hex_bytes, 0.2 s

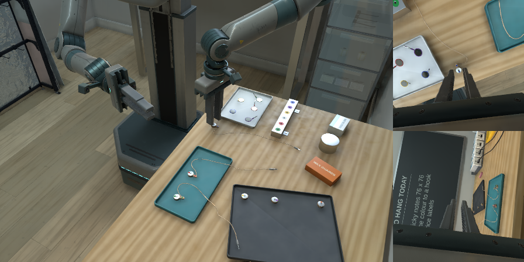R -130 547 676, 66 0 -75, 0 100 0, 16. L 53 688 817, 0 100 0, -69 0 -72, 24. Camera 721, 0 67 74, 100 0 0

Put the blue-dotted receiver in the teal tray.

800800800800800800E0780080080D800800800D0C
